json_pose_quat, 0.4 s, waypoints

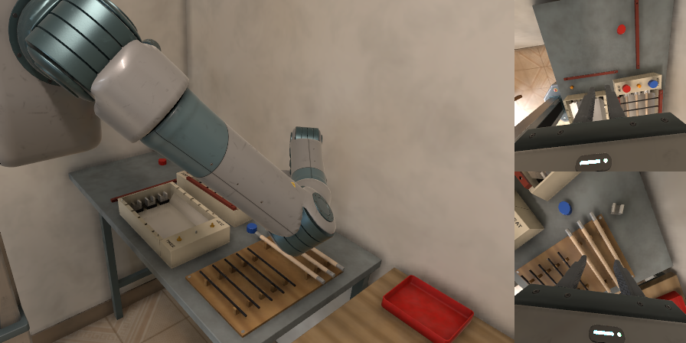R 602 -156 90, -1 0 -100, 77 -63 -1, 66. L 478 419 220, 0 0 -100, 100 1 0, 25. Base. Camera -103 -767 725, 60 66 -45, 76 -65 5
{"right": {"position": [0.602, -0.156, 0.090], "rotation": [0.003, -0.903, -0.429, 0.004], "gripper": 0.066}, "left": {"position": [0.478, 0.419, 0.220], "rotation": [0.003, 0.705, 0.709, 0.000], "gripper": 0.025}, "base": [0.000, 0.000, 0.000]}

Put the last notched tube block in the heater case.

{"right": {"position": [0.705, -0.069, 0.065], "rotation": [0.001, -0.903, -0.429, 0.000], "gripper": 0.046}}
